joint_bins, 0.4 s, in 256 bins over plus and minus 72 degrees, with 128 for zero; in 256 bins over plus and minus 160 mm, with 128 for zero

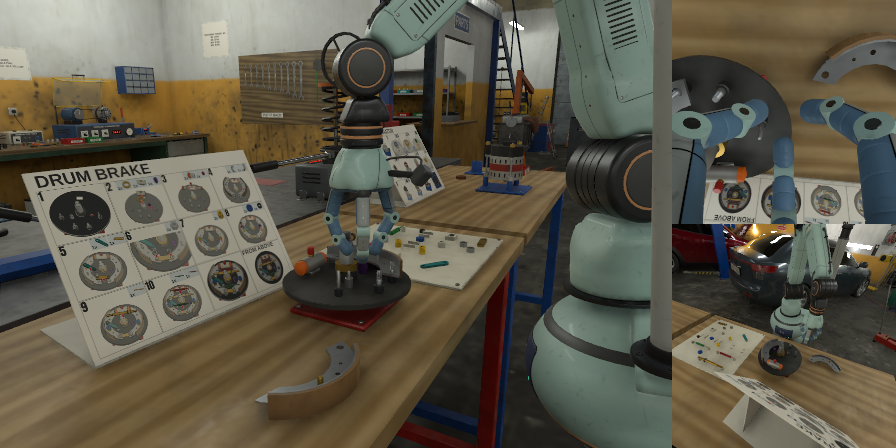R joints -33 4 124 -6 46 -23, 300 194 145, 0 -1 -100, 50 87 -1, 30, tips 0 -23 147, 20 12 146, -20 11 146. Torso joints 289. Base. Camera -9 787 355, 49 -83 -25, -86 -51 -1

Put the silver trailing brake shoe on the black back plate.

114 133 124 126 128 76 54 128 128 128 128 128 128 128 128 128 128 128 128 128
